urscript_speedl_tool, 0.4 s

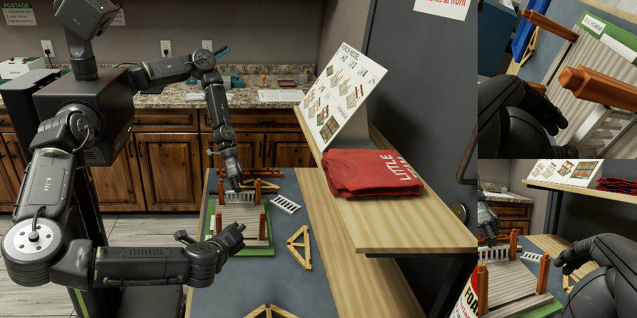R -36 605 636, -14 76 64, 76 -33 56, 73, tips 13 -4 104, 20 82 105, 5 82 105, -8 34 56, -18 33 50. L -3 694 1000, 34 94 1, -3 0 100, 19, tips 13 -24 105, 17 -55 106, 4 -56 105, -8 -34 55, -18 -33 50. Base. Camera 812, 0 50 87, 100 0 0

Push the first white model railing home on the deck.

speedl(in_tool([0.000, 0.000, 0.000, 0.00, 0.00, 0.00]), a=5) # right
rq_move(23) # right
set_thumb([0.000, 0.000, 0.000]) # right
set_index([0.000, 0.000, 0.000]) # right
set_middle([0.000, 0.000, 0.000]) # right
set_ring([0.000, 0.000, 0.000]) # right
set_little([0.000, 0.000, 0.000]) # right
speedl(in_tool([-0.004, 0.002, -0.014, -0.12, 0.10, -0.64]), a=5) # left
rq_move(165) # left
set_thumb([0.000, 0.000, 0.000]) # left
set_index([0.004, 0.003, 0.000]) # left
set_middle([0.002, 0.003, 0.000]) # left
set_ring([0.000, 0.000, 0.000]) # left
set_little([0.000, 0.000, 0.000]) # left
set_base([0.000, 0.000, 0.000])
